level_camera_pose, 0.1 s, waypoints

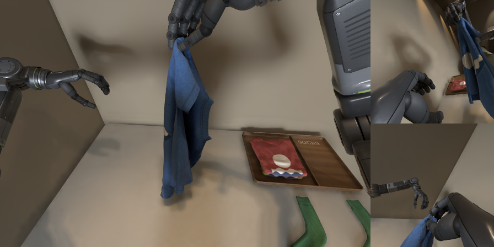R -9 86 313, -48 88 1, -74 -41 53, 0, tips 17 45 122, 22 59 126, 4 57 124, -12 52 122, -27 54 109. L -283 279 441, 64 77 -5, -73 58 -36, 49, tips 15 -14 124, 21 -79 125, 4 -79 125, -12 -80 122, -27 -82 109. Base. Head 6 41. Camera 1490, 0 66 75, 100 0 0
R498522328452588501426459553000t500500500i500500500m500500500r500500500l500500500 L429570360564577495427558464049t500500500i500500500m500500500r500500500l500500500 B500500500 E500500

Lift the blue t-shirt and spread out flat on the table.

R500522329453588506431459560000t501517492i499485493m500497499 L431576358563577491429552453050m500501500r500501500 E501500
